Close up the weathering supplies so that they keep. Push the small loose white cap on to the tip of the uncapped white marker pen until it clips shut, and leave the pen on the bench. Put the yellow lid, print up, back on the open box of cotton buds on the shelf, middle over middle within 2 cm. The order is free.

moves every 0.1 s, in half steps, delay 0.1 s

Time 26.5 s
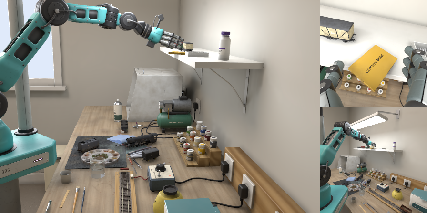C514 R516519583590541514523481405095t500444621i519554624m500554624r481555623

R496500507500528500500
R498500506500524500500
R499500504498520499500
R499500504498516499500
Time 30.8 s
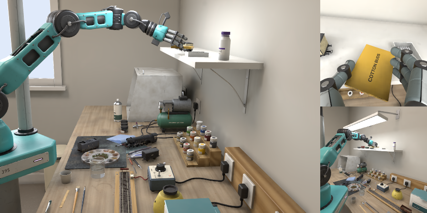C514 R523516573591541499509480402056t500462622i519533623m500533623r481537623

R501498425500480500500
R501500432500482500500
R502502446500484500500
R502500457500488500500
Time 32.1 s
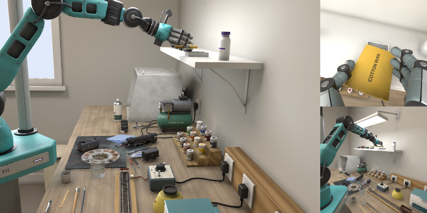C514 R525516555590539518529477407056t500462622i519533623m500533623r481537623

R516500503489484491500
R517500502489484491500
R517502504491486492500
R514504502494490495500
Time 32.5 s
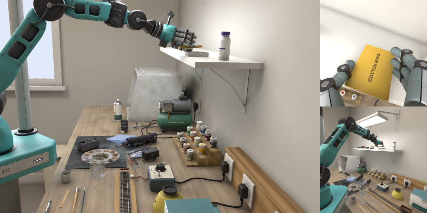C514 R529516556590535526538467414056t500462622i519533623m500533623r481537623

R514510502497494497500
R516512500
R513510500
R508506499
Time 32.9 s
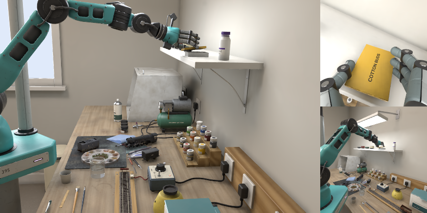C514 R532518556589534529541464416056t500462622i519533623m500533623r481537623

R508504497
R508502497
R508500497
R507498495
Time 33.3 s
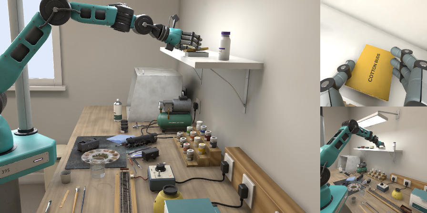C514 R534519556589534529541464416056t500462622i519533623m500533623r481537623

R505500494505500504500
R504504495509500508500
R504506498511500512500
R504506498511500512500
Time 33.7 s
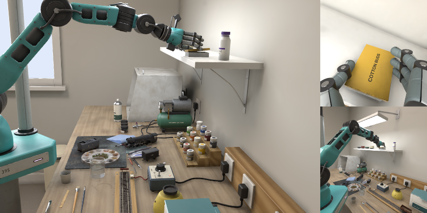C514 R535519555588537530542470414056t500462622i519533623m500533623r481537623

R503506497511500509500
R501504498509498508500
R501504498
hold
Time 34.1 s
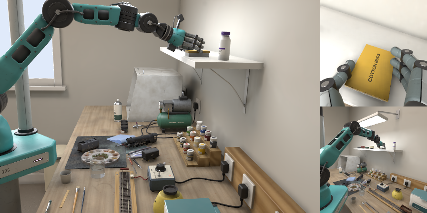C514 R535520554585540534544479413056t500462622i519533623m500533623r481537623

hold
Rt500502500r500497500
Rt500501500r500499500
Rt500499500r500501500
R500500500i500501500m500501500
Rt500499500i500502500m500502500r500501500
Rt500498500r500501500
Rt500496500i500504500m500504500r500503500
Rt500494500i500508500m500508500r500505500
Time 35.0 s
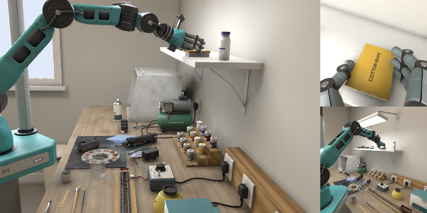C514 R535520554585541534544479413059t500461622i519535623m500535623r481539623

Rt500496500r500504500
Rr500502500
hold
hold
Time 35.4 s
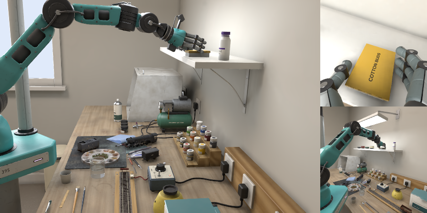C514 R535520554585540534544479413071t500456622i519542623m500542623r481542623

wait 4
R500498500
R500486500
R503474497500502500500
R510474479496506505500
R518486460492508509500
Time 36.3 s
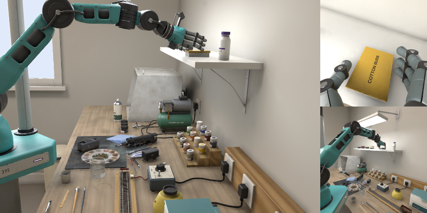C514 R536517553585541532544479413071t500456622i519542623m500542623r481542623

R522494456491510508500
R520500464492508506500
R514508475495506506500
R507514485
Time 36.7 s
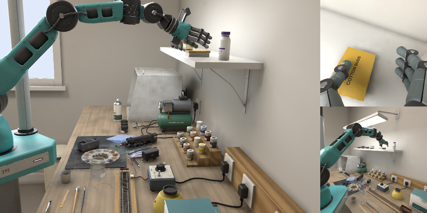C514 R540516545584548524539476411071t500456622i519542623m500542623r481542623

R502512494
R500510497
R500514500
R502514501497500500500
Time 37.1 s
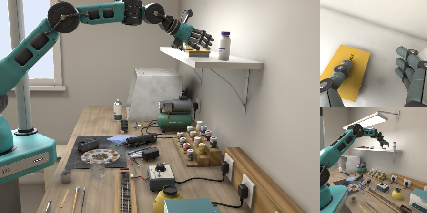C514 R540517543584548524539476411071t500456622i519542623m500542623r481542623

R502512501
hold
hold
R502512501
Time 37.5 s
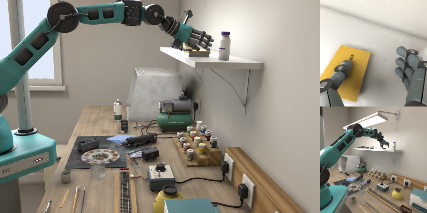C514 R540518544585548524539476411070t500457622i519542623m500542623r481542623

R502514501
R502516501
hold
R503516500
Rt500498500
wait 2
Rt500498500
hold
Rt500498500
R502508501
R501502498
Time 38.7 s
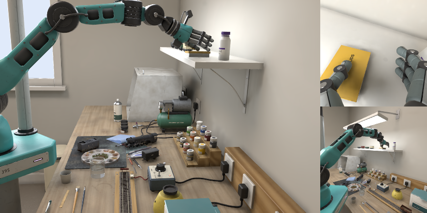C514 R540518543584548524539477411071t500457622i519542623m500542623r481542623

R501496498t500498500
R502492494
R502492486
R501498477t500501500
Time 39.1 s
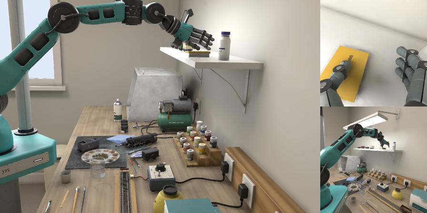C514 R541517542584549523539475411072t500455622i519542623m500542623r481542623

R502504483
R501508493
R500510500
R502510501
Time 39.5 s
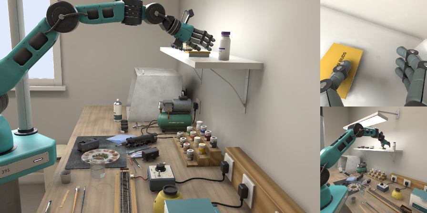C514 R541517539584548523539475411071t500456622i519542623m500542623r481542623

R502514501
R501516498
R501516498
hold
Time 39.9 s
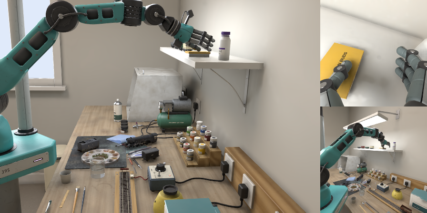C514 R541518540585548524539476411070t500457621i519542623m500542623r481542623

hold
R503516500t500499501
R503518500
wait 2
Rt500498500
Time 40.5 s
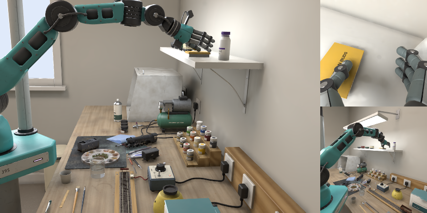C514 R541518539585548524539477411070t500457622i519542623m500542623r481542623

hold
Rt500497500
hold
R502514501t500499500i500499500m500499500r500499500
R493492502t500504500i500495500m500495500r500495500
R480470501t500508500i500492500m500492500r500492500
R455464503487492500500t500511500i500489500m500489500r500490500
R429480505476486500500i500489500m500489500r500489500
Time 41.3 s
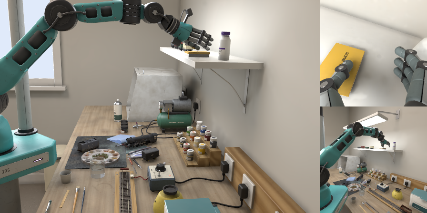C514 R538514540584549524539475412060t500462622i519536623m500536623r481537623

R404490507467480501500t500506500i500488500m500488500r500488500
R389498510463474503500t500506500i500488500m500488500r500488500
R393514508459468504500t500508500i500495500m500495500r500489500
R408534505456464505500t500510500i500495500m500495500r500495500
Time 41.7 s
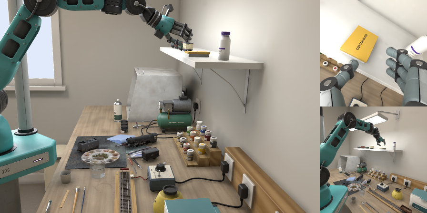C514 R516513541579555525554455429039t500469622i519523623m500523623r481524624

R436554503452458506500t500503499r500498499
R465570501451452508500t500513496i500490498m500490498r500493498
R479582500451450511500t500503500i500497500m500497500r500498500
R482584500451450511500t500501500i500499500m500499500
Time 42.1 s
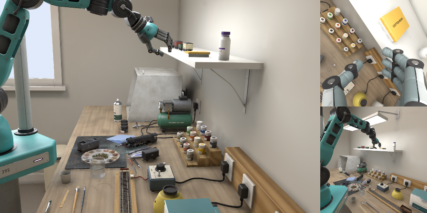C514 R503526542568568527574439470023t500479621i519517623m500517623r481517622

R482586500451452511500t500511497i500495499m500495499r500494499
R480586501451452511500t500501501i500501500m500501500r500501500
R483588501451450511500
R485588503452450509500
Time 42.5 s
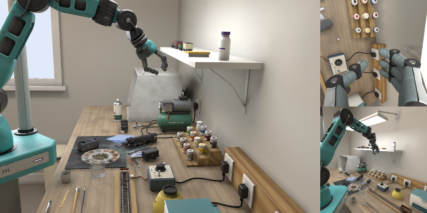C514 R499545542552583522580444522018t500483621i519515623m500515623r481516623

R490590502458446509500
R495590503467442508500t500499500
R500592503472438511500
R505592504475436510500
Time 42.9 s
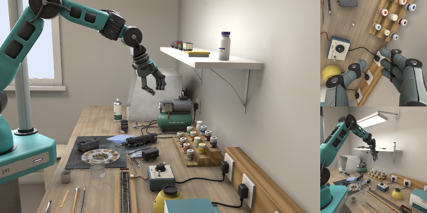C514 R496565542539591516564461567022t500481622i519517623m500517623r481518623

R507594504475434510500m500501500
R506592505475436510500
R506594505475436510500
R506592505475434510500
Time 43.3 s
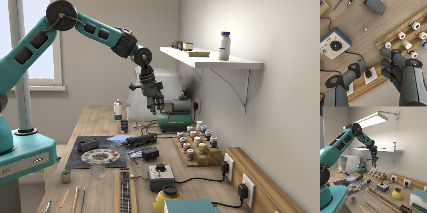C514 R497586543523596513525481595023t500480622i519517623m500518623r481518623

R508584507477436512500
R512578508478438510500
R518582510484446507500
R525584511489454506500
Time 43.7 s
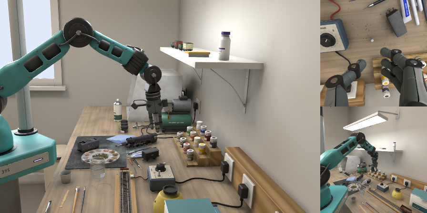C514 R499605544511599505479497598023t500480622i519517623m500518623r481518623

R531582513492460506500
R532574515496466505500
R531562513497470503500
R528552511497474503500
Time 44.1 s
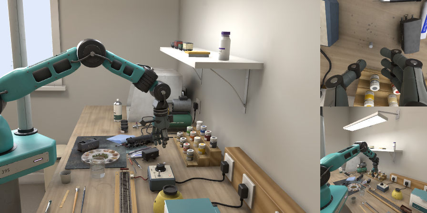C514 R506622547505600503452500588023t500480622i519517623m500518623r481518623

R521542510500480503500
R516532506500486503500
R509516502500492500500
hold
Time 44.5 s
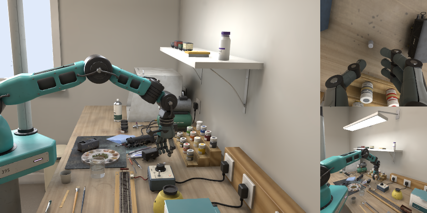C514 R510630549502600502440499580023t500480622i519517623m500518623r481518623

R500500500
hold
R500502500499500502500
R495512493492500509500
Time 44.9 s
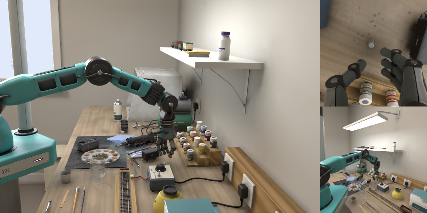C514 R510631549502600502439500580023t500480622i519517623m500518623r481518623

R491524489487500515500
R491530489486500517500
R491532492488500514500
R494532495491500511500i500501500
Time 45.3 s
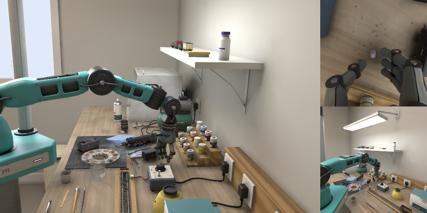C514 R508637547491599493439500580023t500480622i519517623m500518623r481518623

R497524497493500508500
R498514499
hold
R500500500
